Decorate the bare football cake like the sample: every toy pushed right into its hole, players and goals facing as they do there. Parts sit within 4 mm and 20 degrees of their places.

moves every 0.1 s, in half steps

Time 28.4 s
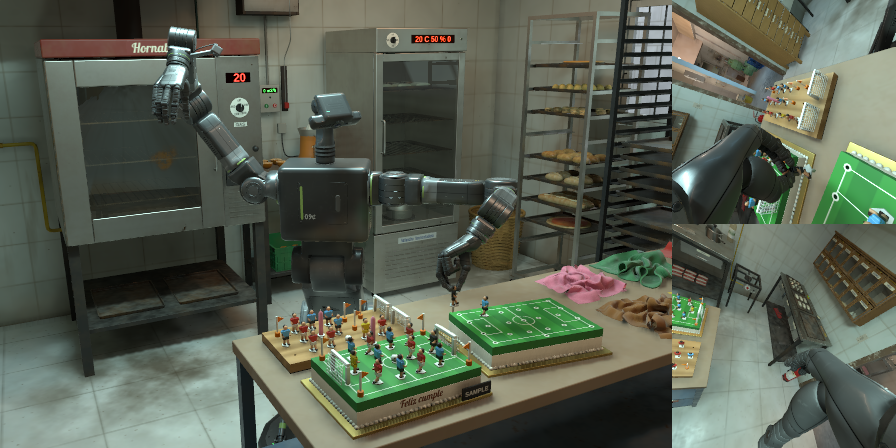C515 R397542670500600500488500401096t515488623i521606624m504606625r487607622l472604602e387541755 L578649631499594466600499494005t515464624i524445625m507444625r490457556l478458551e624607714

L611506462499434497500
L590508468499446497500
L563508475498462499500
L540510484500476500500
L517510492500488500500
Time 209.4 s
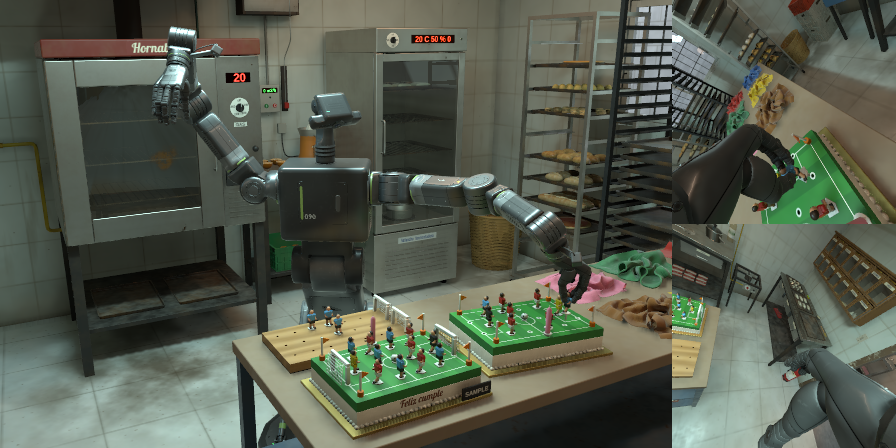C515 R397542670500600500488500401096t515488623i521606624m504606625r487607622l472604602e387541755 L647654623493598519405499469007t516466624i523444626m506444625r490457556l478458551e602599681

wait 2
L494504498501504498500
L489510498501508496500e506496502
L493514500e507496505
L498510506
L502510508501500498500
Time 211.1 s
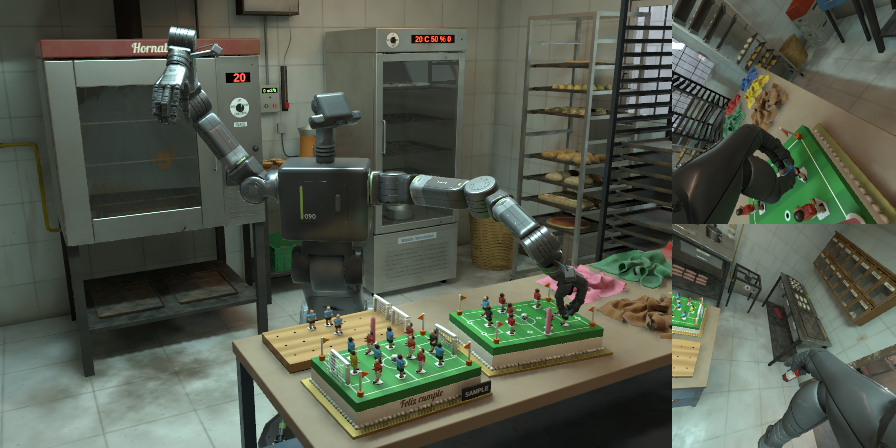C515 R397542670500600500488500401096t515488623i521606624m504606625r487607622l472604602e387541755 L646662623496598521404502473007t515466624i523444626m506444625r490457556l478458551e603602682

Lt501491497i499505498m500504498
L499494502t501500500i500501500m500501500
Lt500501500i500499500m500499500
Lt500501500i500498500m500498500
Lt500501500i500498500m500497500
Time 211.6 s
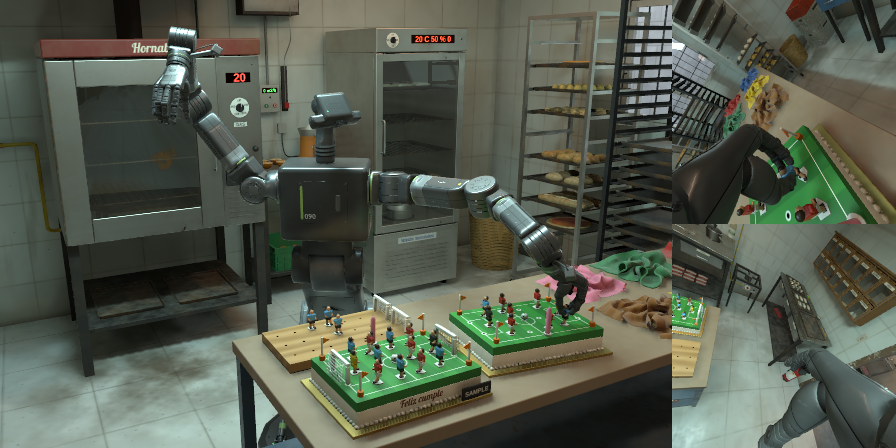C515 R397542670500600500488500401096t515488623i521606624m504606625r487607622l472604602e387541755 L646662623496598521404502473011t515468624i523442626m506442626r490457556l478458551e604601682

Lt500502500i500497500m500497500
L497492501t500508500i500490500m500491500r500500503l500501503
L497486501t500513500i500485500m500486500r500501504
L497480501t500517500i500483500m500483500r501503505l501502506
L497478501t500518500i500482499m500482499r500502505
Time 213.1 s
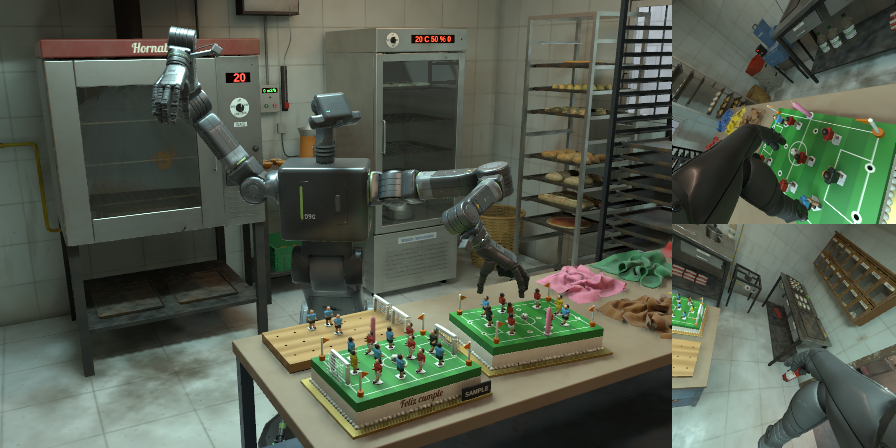C515 R397542670500600500488500401096t515488623i521606624m504606625r487607622l472604602e387541755 L602652632507598517404502529088t515505625i523401626m506402625r490459566l479461559e615593698

L360498527501552503500e489488488
L360500527501552503500e483486479
L360502527499552504500e476484471
L359504529501552503500
L359506529501552503500
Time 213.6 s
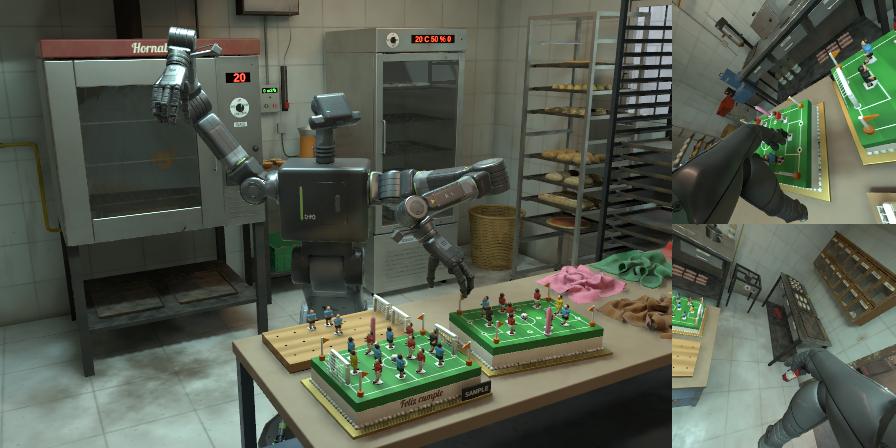C515 R397542670500600500488500401096t515488623i521606624m504606625r487607622l472604602e387541755 L569652639512599512425501566088t515505625i523401626m506402625r490459566l479461559e611589693

L363508527501550503500
L376512524499546504500e452484453
L399514520501538503500e456486458
L428516516501528503500e466492469
L454518510501518503500
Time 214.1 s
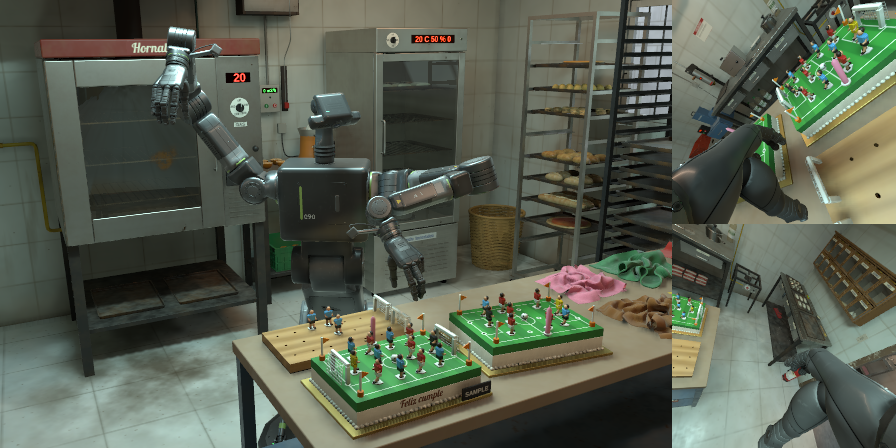C515 R397542670500600500488500401096t515488623i521606624m504606625r487607622l472604602e387541755 L545655644514599507450500587088t515505625i523401626m506402625r490459566l479461559e600586682

L479524505
L494526501
L500528500
L501530498
L500528500
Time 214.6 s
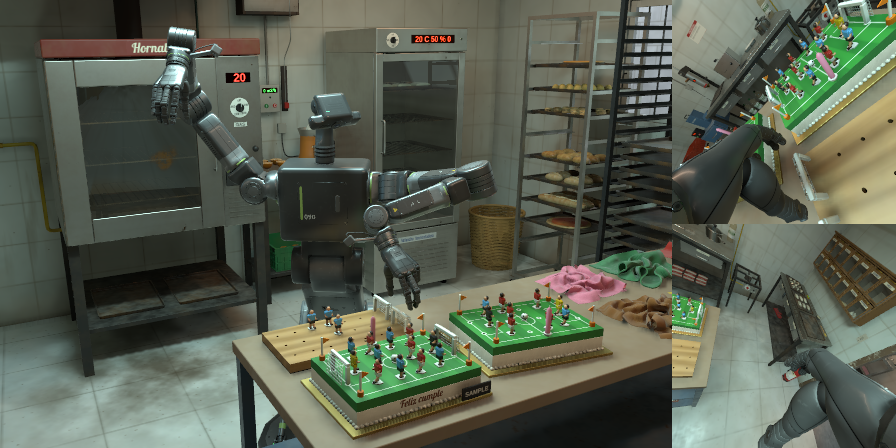C515 R397542670500600500488500401096t515488623i521606624m504606625r487607622l472604602e387541755 L543662644513599507452500588088t515505625i523401626m506402625r490459566l479461559e598589680

L500526500
L500518500
L500512500
hold
L502500501
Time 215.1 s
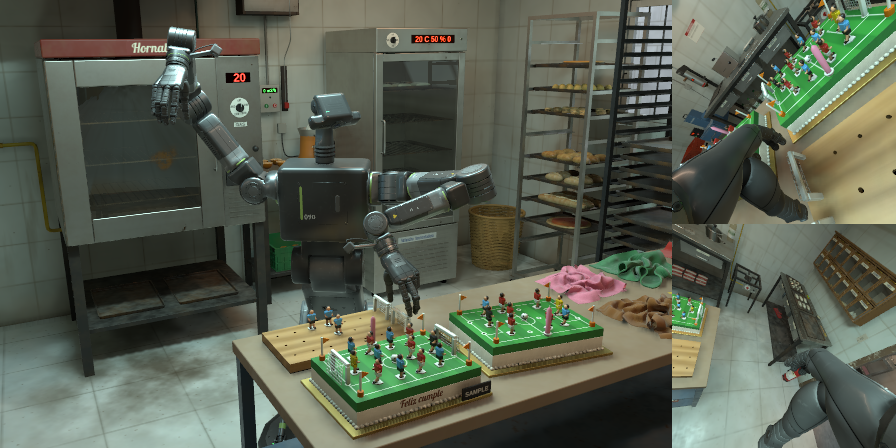C515 R397542670500600500488500401096t515488623i521606624m504606625r487607622l472604602e387541755 L543666644513599507452500588088t515505625i523401626m506402625r490459566l479461559e597592678

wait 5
L501500498
hold
hold
hold
L499514502500502500500t500498500i500502500m500503500
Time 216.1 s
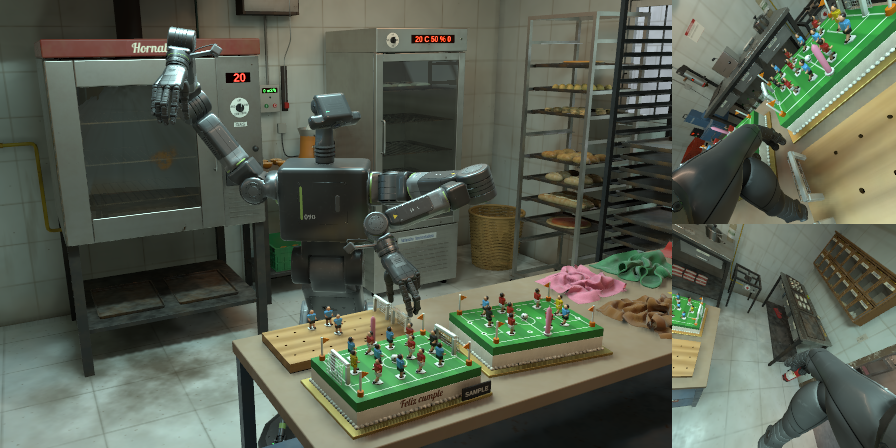C515 R397542670500600500488500401096t515488623i521606624m504606625r487607622l472604602e387541755 L543666644513599507452500588088t515505625i523401626m506402625r490459566l479461559e597592679

L498528503501502498500t500496500i500505500m500506500
L498534503t500496500e491512489
L499528502t500496500i500504500m500505500e490506490
L499518502t500496500i500504500m500505500
Lt500499500i500504500m500505500
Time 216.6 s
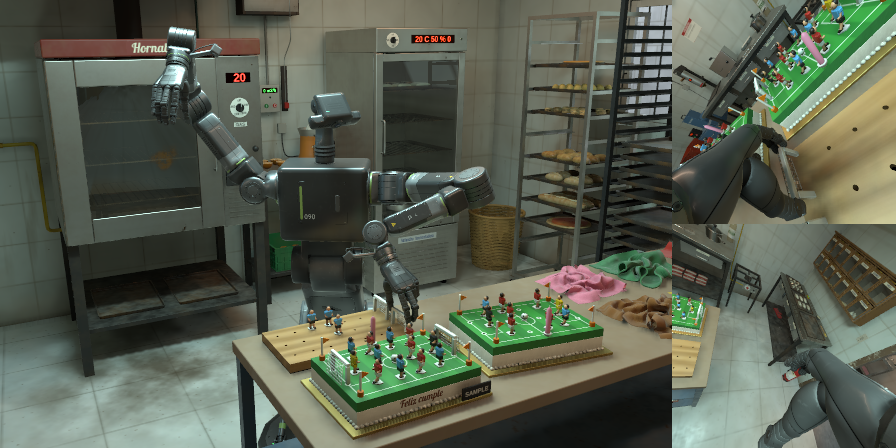C515 R397542670500600500488500401096t515488623i521606624m504606625r487607622l472604602e387541755 L543672644514599508453500588076t515499625i523408626m506410625r490459566l479461559e595594677

L500502500t500501500i500499500m500505500
Lm500505500
Lt500495500i500502500m500501500
Lt500489501i500505500m500502500r500500497l500500498
Lt500488501i500505500
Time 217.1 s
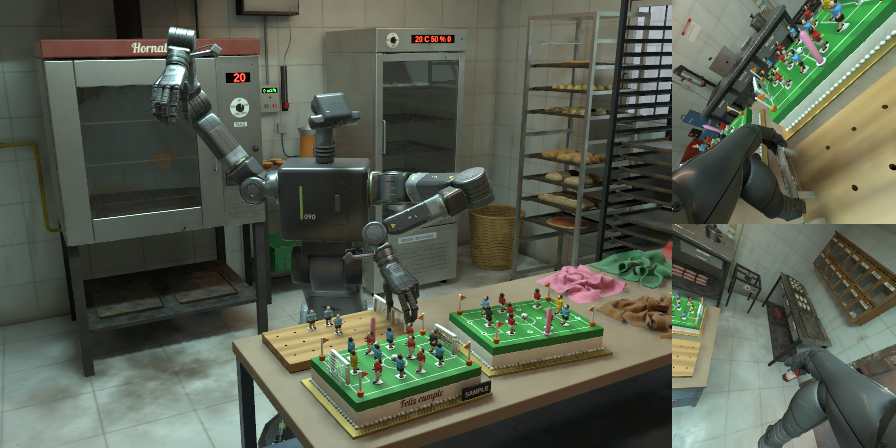C515 R397542670500600500488500401096t515488623i521606624m504606625r487607622l472604602e387541755 L543673644514599508453500588073t515499624i523409625m506413625r490459565l479461559e595594676

Lm500504500r500500497l501500497
Lt500491500i500505500r500500497
L500498500l501499498
L500496500t501491500r500500497l500500498
L500488500
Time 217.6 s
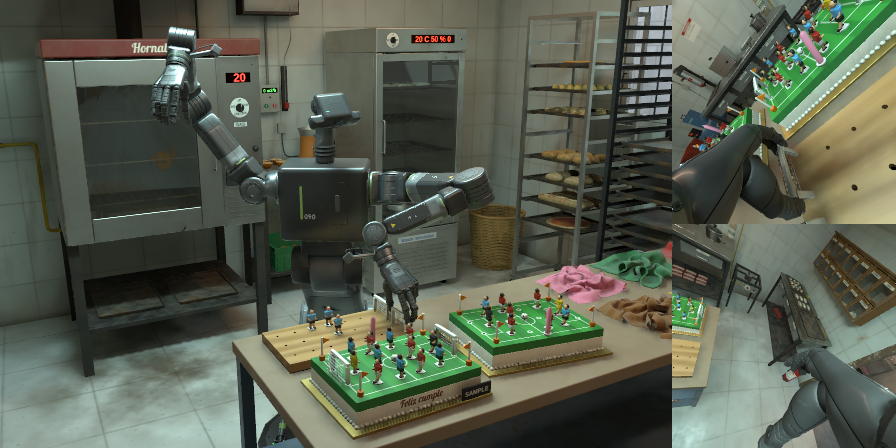C515 R397542670500600500488500401096t515488623i521606624m504606625r487607622l472604602e387541755 L542673644514599508453500588073t515498624i524409625m506412625r490460561l479460555e595594676

L502480501r500500497l500500498
L502468501
L500462500r500499497l500499498
L506454499
L517450500
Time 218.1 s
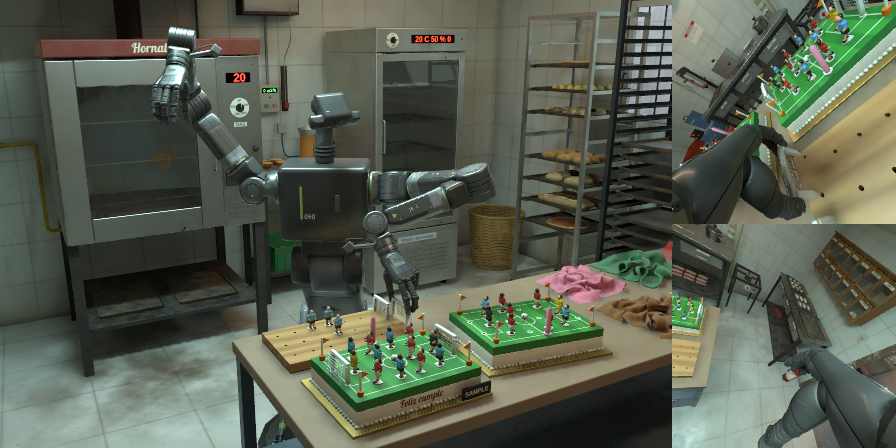C515 R397542670500600500488500401096t515488623i521606624m504606625r487607622l472604602e387541755 L543665644514599508453500588072t515498624i524409625m506413625r490459557l479459552e597591678

L539446500500502500500i499505501r499499499l500499499
L564444498e561486564
L593444499500504500500e581500590
L615444499r500498499e588516609
L629448499501504498500e587534621
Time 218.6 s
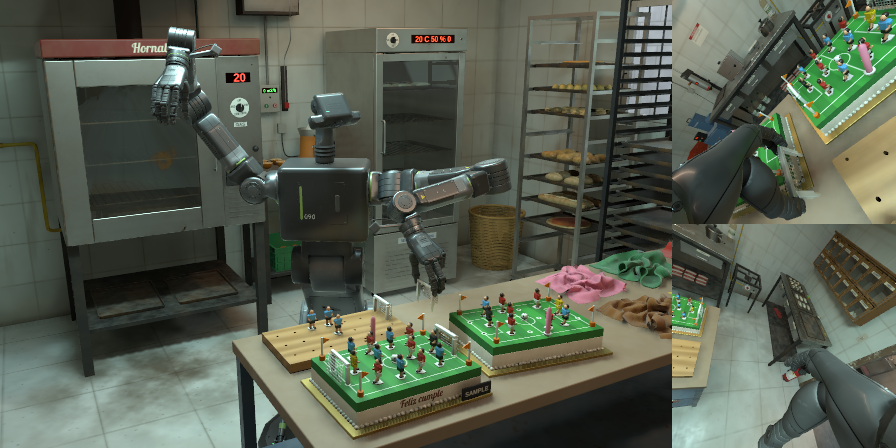C515 R397542670500600500488500401096t515488623i521606624m504606625r487607622l472604602e387541755 L563651644514599507455500589073t515498624i524408626m506412625r490457556l478458551e612590696

L632450499501504498500
L633454497501504498500
L632458496501504498500
L633464497501506498500
L633468497
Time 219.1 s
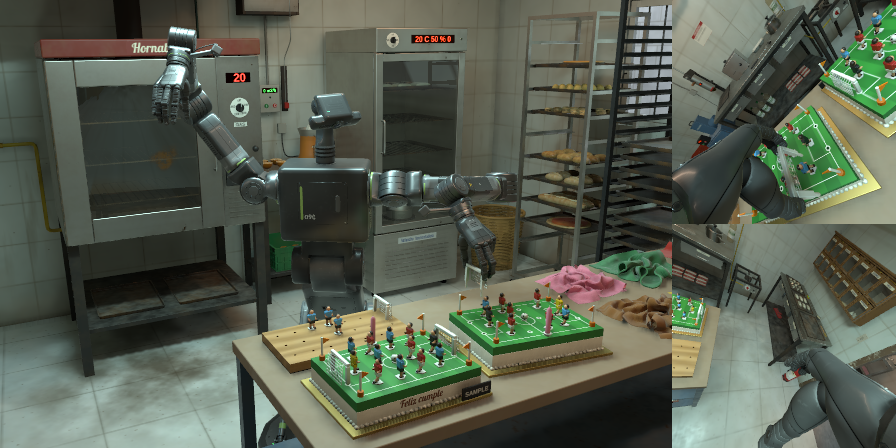C515 R397542670500600500488500401096t515488623i521606624m504606625r487607622l472604602e387541755 L595641643514599508458499591073t515498624i524408626m506412625r490457556l478458551e626603722

L633476497499504497500
L632482496499504497500
L630490498501506496500
L629498496e500530532
L629508496499504497500e500526524
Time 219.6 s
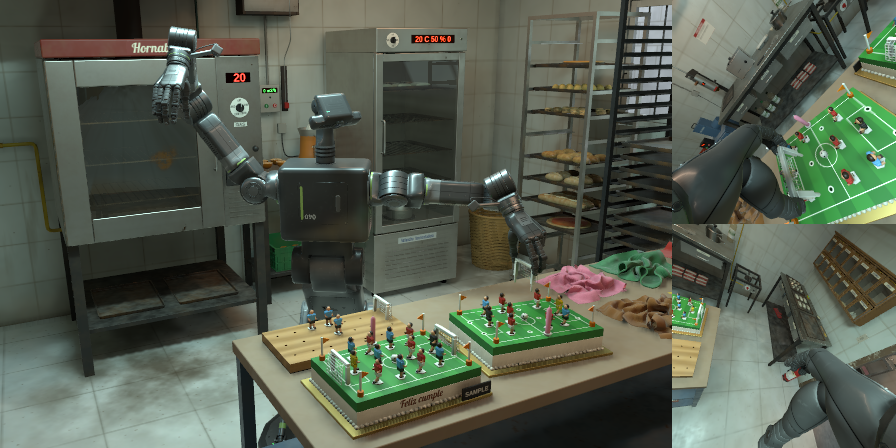C515 R397542670500600500488500401096t515488623i521606624m504606625r487607622l472604602e387541755 L627639643516598508461499592073t515498624i523408626m506412625r490457556l478458551e628613734

L632516496499504497500e499522519
L623526497501506498500e499514512
L607534496
L580540497
L554544499499502497500
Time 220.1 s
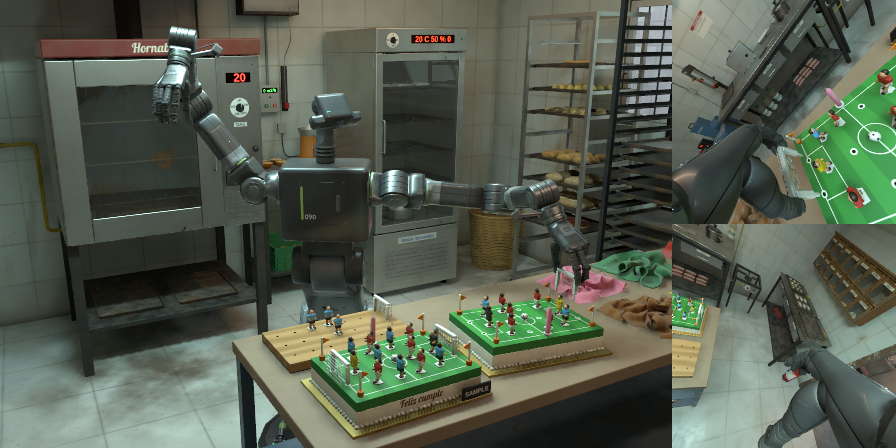C515 R398542670500600500488500401096t515488623i521606624m504606625r487607622l472604602e387541755 L654646642516598507464499593073t515498624i523408626m506412625r490457556l478458551e628616737

L528540498
L511536498
L499526497
L496516499
L497506498
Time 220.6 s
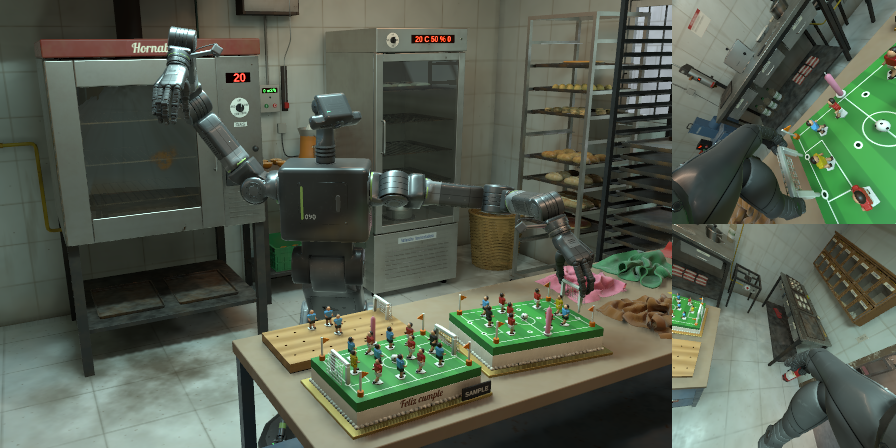C515 R397542670500600500488500401096t515488623i521606624m504606625r487607622l472604602e387541755 L656654642517598507465499594073t515498624i523408626m506412625r490457556l478458551e628616738

L497500498
hold
hold
hold
hold
L498498499
hold
L497498498
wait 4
Lt499491500m501505499
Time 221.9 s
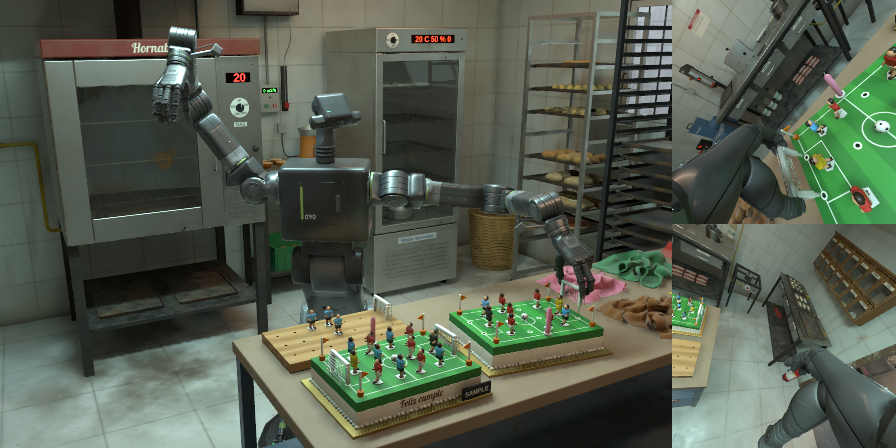C515 R397542670500600500488500401096t515488623i521606624m504606625r487607622l472604602e387541755 L656654642517598507465499594073t515498624i523408626m506412625r490457556l478458551e628616738

hold
hold
L492504502499500497500
L488512504499502497500
L491516503499502497500
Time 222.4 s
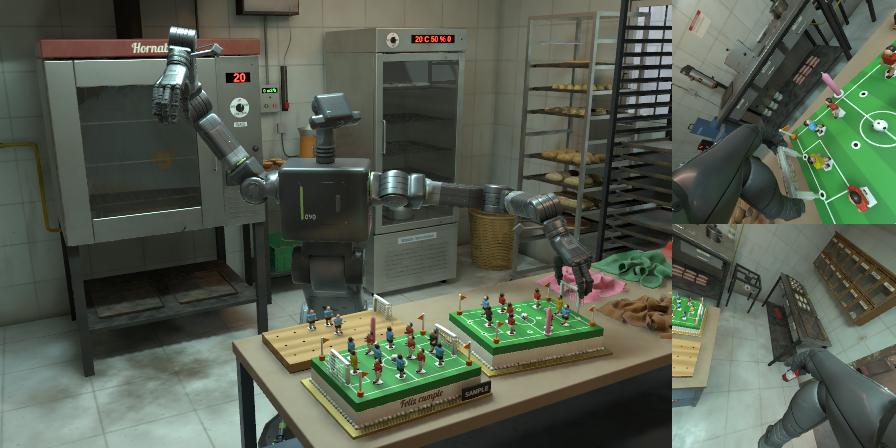C515 R397542670500600500488500401096t515488623i521606624m504606625r487607622l472604602e387541755 L655655643518598507465500594073t514499624i523409626m507413625r490457556l478458551e628617739

L500512500t501490501m500504500
L505510496
L505510496
L501512498
L498514499
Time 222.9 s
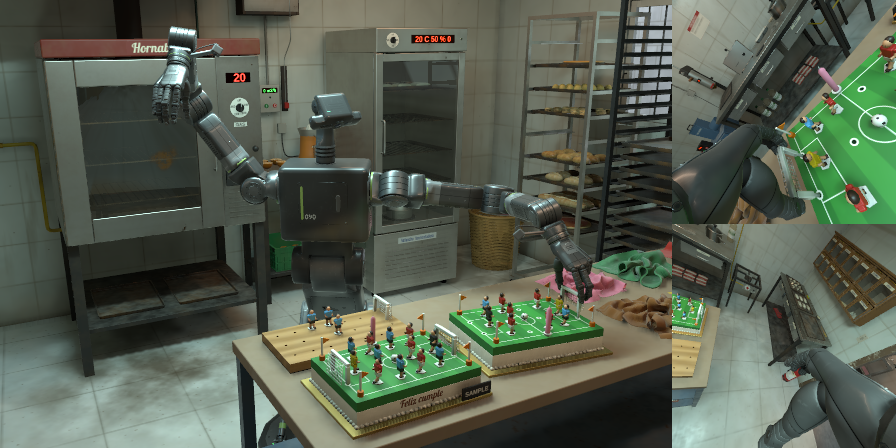C515 R398542670500600500488500401096t515488623i521606624m504606625r487607622l472604602e387541755 L656658642519598506466500594073t515498624i523409626m507412625r490457556l478458551e628617739

L497516501
L496516499e499508502
L497514498
L497512498
hold
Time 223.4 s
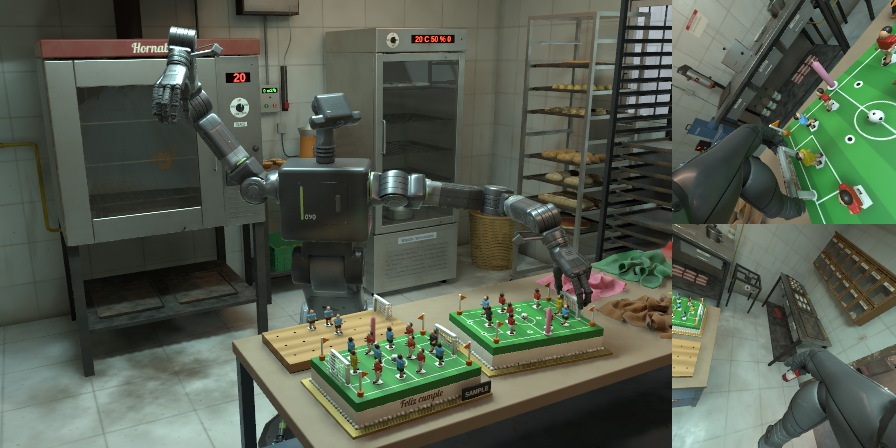C515 R397542670500600500488500401096t515488623i521606624m504606625r487607622l472604602e387541755 L656662642518598506466500594073t515498624i523409626m507412625r490457556l478458551e628618739

hold
hold
L498498499t501495500i500502500m500502500
L498496499t499500500i500500501m500501500
Lt500501500i500499500m500499500
Lt500502500i500499500m500498500
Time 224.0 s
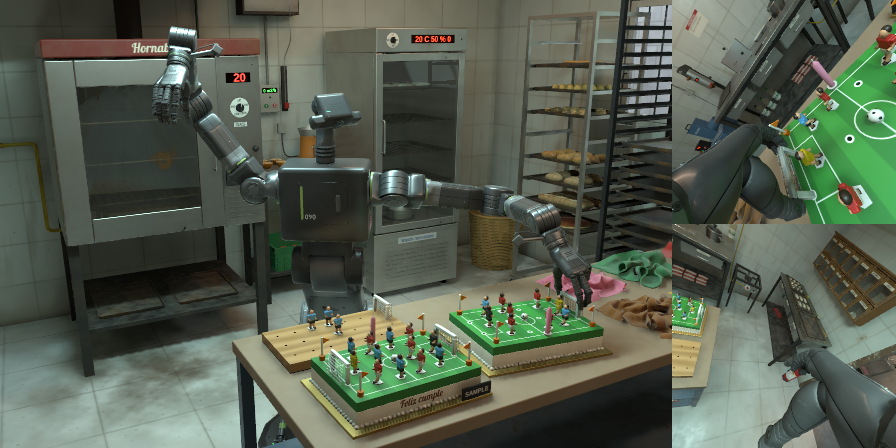C515 R398542670500600500488500401096t515488623i521606624m504606625r487607622l472604602e387541755 L656662643518598506466500594075t515500624i524408626m506412625r490457556l478458551e628618740

Lt500502500i500498500m500497500
Lt500502500i500497500m500497500
L498492499t500504500i500495500m500491500r500502504l500501501
L498486499r500501503l501502505
L498480499r500502507l500501504
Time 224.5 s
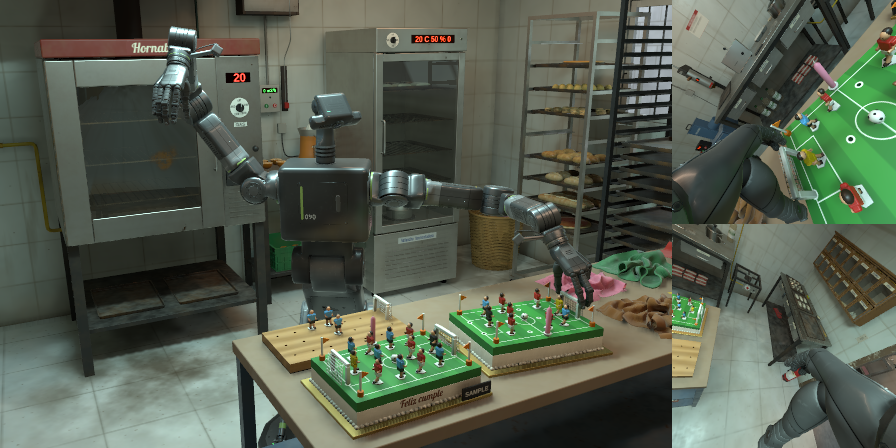C515 R397542670500600500488500401096t515488623i521606624m504606625r487607622l472604602e387541755 L656661643518598506466500594088t515505624i524402626m507402625r490458559l478460554e628618740

L494478498500502500500r500500504l500501503
L482478502500512500500r500500504l500500502
L462478506500524500500r500500502
L432480514501546498500r500500502l501500502
L407480519499564497500e493534534
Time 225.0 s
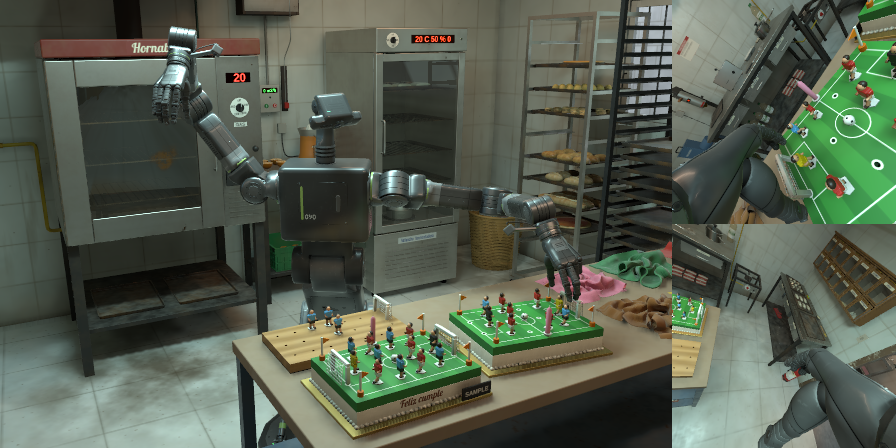C515 R398542670500600500488500401096t515488623i521606624m504606625r487607622l472604602e387541755 L647656644520598502486500599088t515505624i524402626m507401625r490459564l478460557e627620742

L392484523499576497500r500500501l500500502e493532532
L388484522499578497500r500501501l500500502e492530529
L388488522501578498500e495518518
L388488522501578498500r500501501e496514509
L390490522500578500500e498508503
